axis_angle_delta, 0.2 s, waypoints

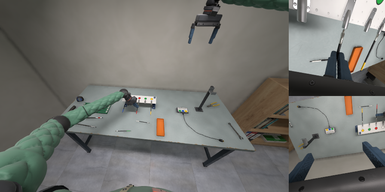R 800 -297 741, 0 0 -100, 0 100 0, 110. L 818 107 126, -4 -57 -82, -5 -82 57, 5. Camera 151 2 880, 74 3 -67, 4 -100 0

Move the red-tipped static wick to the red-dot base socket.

right position: 0.0 0.0 0.0
left position: 0.3 0.0 0.0; rotation: 0.16 -0.94 0.30 0.1; gripper: 0.0
